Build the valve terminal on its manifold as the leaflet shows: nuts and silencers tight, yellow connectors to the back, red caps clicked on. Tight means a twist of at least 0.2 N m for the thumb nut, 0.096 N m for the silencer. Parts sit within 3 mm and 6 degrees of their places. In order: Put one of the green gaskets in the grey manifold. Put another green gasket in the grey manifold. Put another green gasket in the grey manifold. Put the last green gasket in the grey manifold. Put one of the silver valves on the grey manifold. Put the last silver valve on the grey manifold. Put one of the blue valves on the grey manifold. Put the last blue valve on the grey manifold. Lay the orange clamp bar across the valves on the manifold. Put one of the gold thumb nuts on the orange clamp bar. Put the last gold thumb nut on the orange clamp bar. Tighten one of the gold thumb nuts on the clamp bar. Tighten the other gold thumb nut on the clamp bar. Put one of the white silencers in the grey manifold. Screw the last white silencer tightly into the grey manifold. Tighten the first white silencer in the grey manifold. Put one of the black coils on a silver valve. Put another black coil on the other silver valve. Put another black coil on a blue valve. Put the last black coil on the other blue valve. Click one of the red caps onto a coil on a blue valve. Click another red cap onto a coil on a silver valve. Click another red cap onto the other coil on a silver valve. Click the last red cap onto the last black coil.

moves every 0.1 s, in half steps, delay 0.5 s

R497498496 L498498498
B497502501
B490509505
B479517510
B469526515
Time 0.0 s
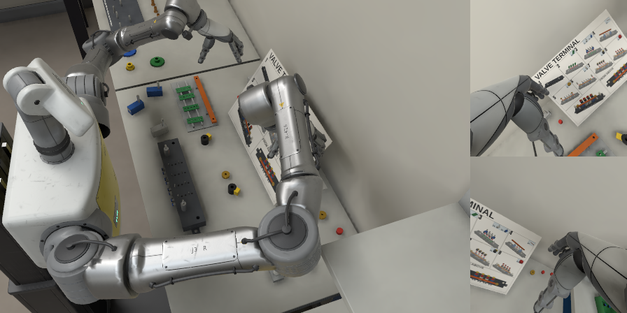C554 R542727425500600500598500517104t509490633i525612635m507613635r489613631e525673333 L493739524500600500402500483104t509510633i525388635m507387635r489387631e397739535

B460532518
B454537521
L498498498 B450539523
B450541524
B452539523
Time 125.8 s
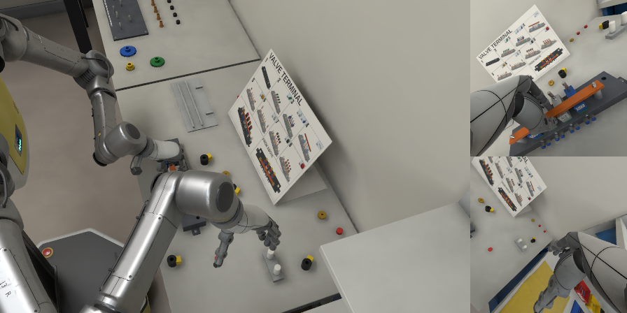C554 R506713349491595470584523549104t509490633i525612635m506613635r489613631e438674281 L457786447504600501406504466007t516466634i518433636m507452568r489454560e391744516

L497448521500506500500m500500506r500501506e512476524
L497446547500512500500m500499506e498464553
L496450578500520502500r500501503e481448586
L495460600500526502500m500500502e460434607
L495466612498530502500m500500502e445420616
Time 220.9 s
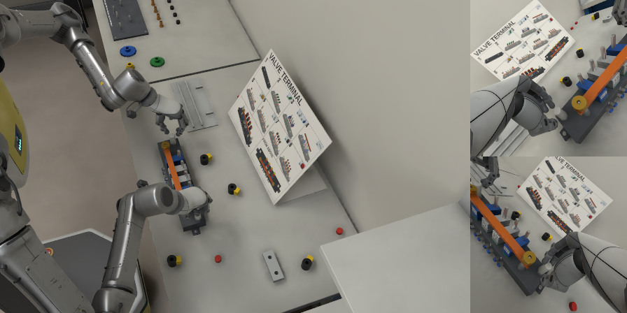C554 R475786411500600501581499559024t516533634i529573636m507574637r489544571e431739309 L450787491500600500400500497020t516468634i526431635m507432635r489457571e361725551

R458496480t501506499 L539498526i501500500m501504499
R499500466t500501500 L520500551m500501500
R523502456 L486498553i500499500
R534504446t500499500m498490497 L459498547
R534502474m498486496 L458500501
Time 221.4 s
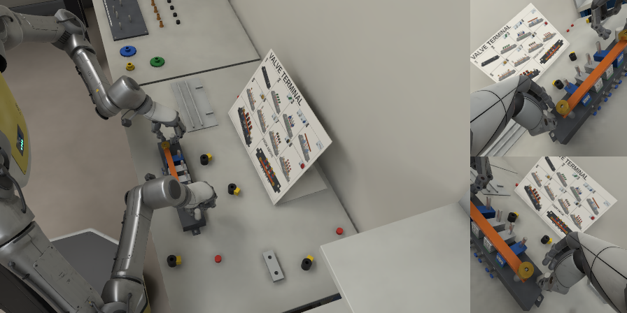C554 R475787416500600500581500558021t515531635i525568635m507568635r489544571e432742315 L452787480500600501400500497020t516467634i525432636m507430635r489457571e368729546

R543502503m499488496 L478498465e503512491
R520500537i498492498m500499499 L495498442e527522478
R490498550i500498499m500503501 L497498428i501504499
R457498533 L511498440i503508498
R440496505t502511498m500502501e480516501 L534498472i501507498
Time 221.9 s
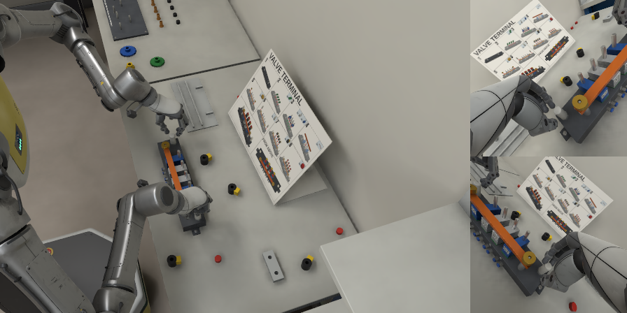C554 R476786410500600500581500559024t516533634i528576637m507571636r489544571e432738309 L450787491500600500400500497020t516468634i526431636m507432635r489457571e361725551

R460498476t501506499 L538498520i501501500m501506498
R498500464t500501500 L522498549i500499501m500501500
R523502456 L486500553
R534502446m498489497 L459500551
R534502474m498485496 L458500503
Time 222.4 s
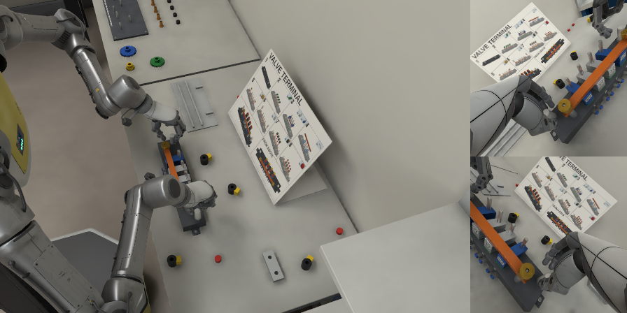C554 R477787417500600500581500558023t515529635i526568635m506568635r489544571e433742316 L451787481501600500400501497022t516467634i525431635m506427637r489457571e366730546

R547502501i498499500m499486495 L478498465e503510491
R531504528 L497498440
R493500546i498498500m500502501 L499498427i501504499
R457496533i499500500m501504502 L500498451i503509498
R438494508t502510499m501504502e480518503 L510498498
